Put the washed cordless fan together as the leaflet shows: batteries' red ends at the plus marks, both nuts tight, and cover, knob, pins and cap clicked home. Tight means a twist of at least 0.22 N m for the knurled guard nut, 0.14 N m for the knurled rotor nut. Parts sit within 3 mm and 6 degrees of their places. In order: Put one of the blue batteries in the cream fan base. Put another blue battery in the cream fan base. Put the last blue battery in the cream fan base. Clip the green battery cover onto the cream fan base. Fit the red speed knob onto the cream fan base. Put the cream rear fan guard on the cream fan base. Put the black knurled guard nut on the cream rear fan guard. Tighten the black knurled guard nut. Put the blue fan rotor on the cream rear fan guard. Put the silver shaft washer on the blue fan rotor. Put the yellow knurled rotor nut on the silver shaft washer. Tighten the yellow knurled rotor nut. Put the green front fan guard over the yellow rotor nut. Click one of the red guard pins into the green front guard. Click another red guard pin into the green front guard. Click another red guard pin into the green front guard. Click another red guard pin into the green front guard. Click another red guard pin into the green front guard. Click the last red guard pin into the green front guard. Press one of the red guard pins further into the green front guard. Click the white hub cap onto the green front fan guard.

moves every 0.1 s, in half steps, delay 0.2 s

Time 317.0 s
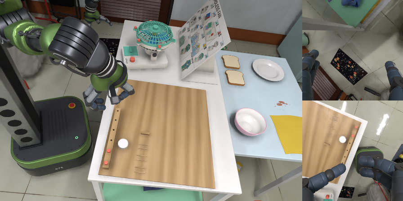C552 R491623339495600499407495464022t500480630i512519631m488519630e418597388 L450702546532592522424539448126t500575645i512426647m488426647e385596504

R496516475
hold
hold
hold
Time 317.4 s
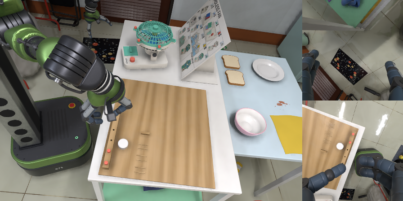C552 R490626334494600499407494465022t500480630i512519631m488519630e419596386 L450703546532592522424539448126t500575645i512426647m488426647e385596504

hold
hold
R497500501
R497500503
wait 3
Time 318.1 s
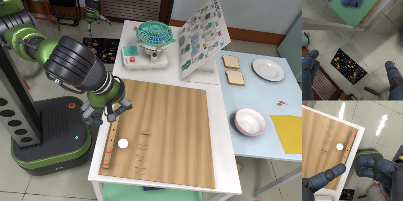C552 R490626334494600498407494465022t500480630i512519631m488519630e419596386 L450703546532592522424539448126t500575645i512426647m488426647e385596504

hold
R498504499 L498504499
R498514499e500516500 L498514499e502516501
R497528501e500530500 L498528499e500530500
R497542501e500546500 L499542502e500544500
R497554501e497550501 L499554502e503550503
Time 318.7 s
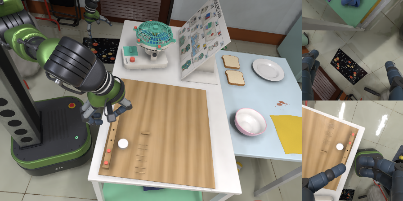C552 R490628334494600498407494465022t500480630i512519631m488519630e419598386 L450704546532592522424538448126t500575645i512426647m488426647e385598504

R498562499e497554503 L499562502e509552505
R498562499e497554503 L498562499e507552505
R498554499e499552502 L498554499e502552501
R498550499e500552500 L498550499e500552500
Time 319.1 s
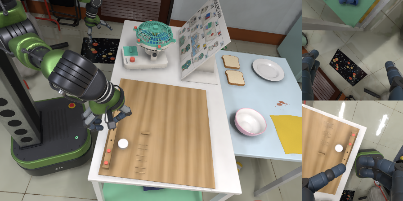C552 R490637334494600498407494465022t500480630i512519631m488519630e419607387 L450713546532592522424539448126t500575645i512426647m488426647e386607505

R497550501e500552500 L498550499e500552500
R497552501e499552502 L498554499e502552501
R497550501e500552500 L498552499e502552501
R498550499e500552500 L499552502e502552501
